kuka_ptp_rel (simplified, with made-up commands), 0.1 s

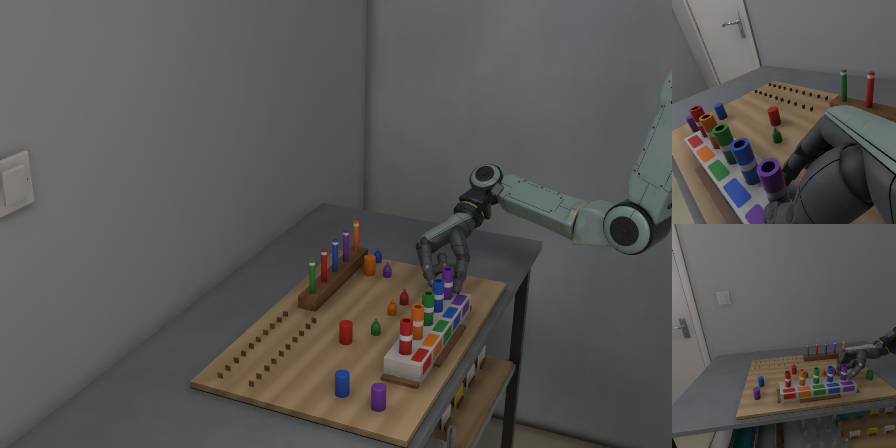R joints 9 7 87 56 -96 -29, 480 149 78, -48 53 -70, 75 66 -1, 9, tips 20 36 149, 21 73 151, 8 54 76, -14 51 67. Torso joints 700. Base. Camera -293 1582 899, 54 -74 -39, -81 -59 0

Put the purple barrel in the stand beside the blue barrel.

GRIP(11.6)
SET_thumb({thumb_x 0.0, thumb_y -1.4, thumb_z 0.1})
SET_index({index_x -0.5, index_y 1.4, index_z 0.1})
